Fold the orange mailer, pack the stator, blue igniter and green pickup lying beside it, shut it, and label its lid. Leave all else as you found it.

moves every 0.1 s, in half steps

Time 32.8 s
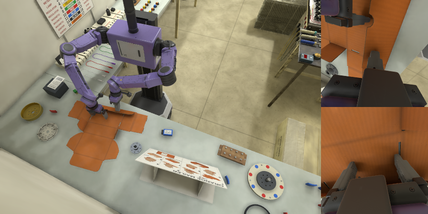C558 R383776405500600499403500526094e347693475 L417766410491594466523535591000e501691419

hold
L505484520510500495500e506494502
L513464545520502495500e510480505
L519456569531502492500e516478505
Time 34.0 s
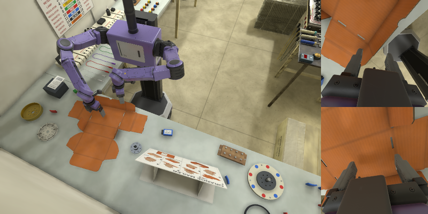C558 R382764405501600494408503539094e344687479 L427750422491599492475505597057e513682422

R481424513488534497462 L528498494501410518500e543478517
R474440522488538497500 L526502496501410518500e539478517
R472454532488538497500 L526504498501410518500e535478517
R469468542488540497500 L526504502501410520500e530476520
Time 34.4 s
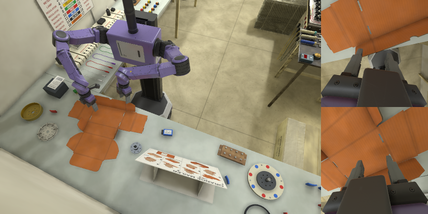C558 R378754410501599486419509559056e339679488 L431750422485598486427498568057e521678426

R469478546486540497500 L524506502501410520500e524474520
R468488551486540495500 L524506502501410518500e517474519
R468492555486540495500 L522506502501410518500e509472519
R471498562488540495500 L522506500501408518500e503470518
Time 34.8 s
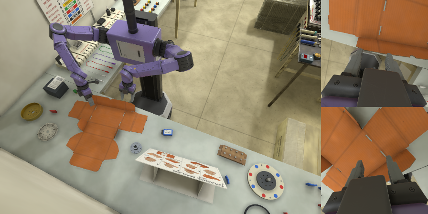C558 R372751419499597477437517576056e333675500 L436751422484596478403488519057e524673429

R475500568488540497500 L520508500501408518500e495468518
R479506574488538497500 L516508501501410518500e487466517
R484510577488538497500 L512508501499410518500e477464516
R486512579488536497500 L508508499499410518500e469464514
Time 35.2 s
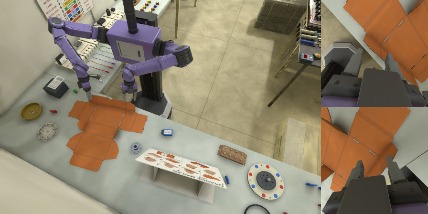C558 R368752432494595470457525587056e327673513 L439753422487595470410477464057e523667432

R490514577490534497500 L504510500501414518500e454448528
R494510553494524498500 L502506498501440512500e460452527
R498506526
L502500498500492502500
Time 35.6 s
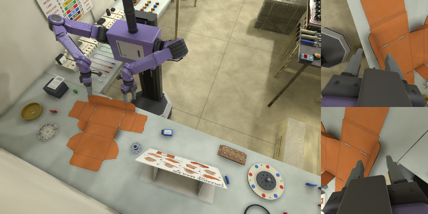C558 R367754441491594467469529591056e324675522 L439754422492594467428471437057e516660436

L502502498
hold
R500504498 L500504500
R497524492 L497524492e484500497
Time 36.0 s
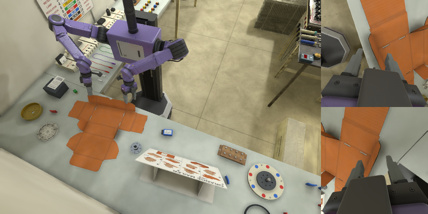C558 R367754441491594467469529591056e324674522 L439754422491594467428471437057e516660436

R497548482 L497548482e467502492
R496564474504500498500 L496564474504500500500
R494562472508500497472 L494564472508500497472
R494544474510500497500 L494544474510500497500
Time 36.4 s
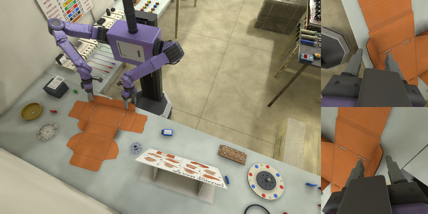C558 R366765436492595470470526592042e325676515 L438765417492595470428474436042e510662433

R496522478510500497460 L494522478510502497460
R498504478506498498480 L491502481506502500479
R502500476504492500500 L486500479504508498500
R500506476505476508500e506508477 L486506479501524490500
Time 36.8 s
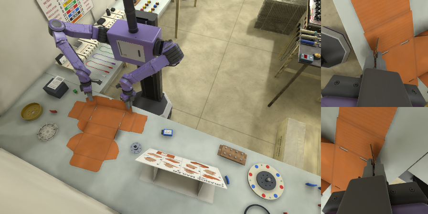C558 R366764432493596472468524591007e327676510 L436764414492596473426476437007e510664431

R504506474507456514500e506510475 L482506479499546484500
R512504471508426521500e506512471 L474504480496574478500e493528481
R518504469508404527500e508514469 L469504482494596472500e490534477
R524504470508390529500e508514469 L465506487492610469500e486536477
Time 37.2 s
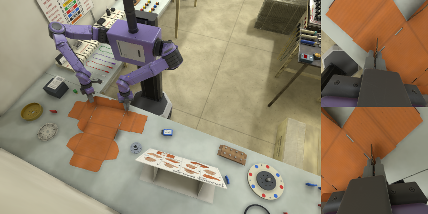C558 R368763428493596473428514568007e328678506 L432763411492596473404486477007e509668429

R528506476508386531500e508514469 L463506493491614467500e482536479
R531506484508384531500e508514471 L464508501491616467500e478534480
R533508489508386531500e506516473 L467510509493616466500e479532482
R532508496508388531500e506516477 L469512512494612468500e481530483
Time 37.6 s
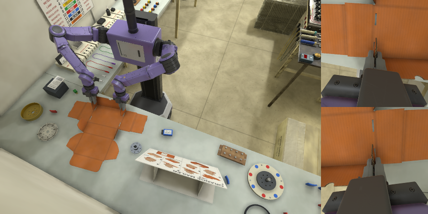C558 R374763425493596473400495506007e329680501 L425763411493596473411506545007e505674425

R530510500508394529500e505516482 L473512516494606470500e481528487
R526510504508404527500e503514486 L481514517494594474500e485524489
R523510506506420524500e501512490 L487512517494580478500e489520491
R512508505503448516500 L495512510495552484500e493514492
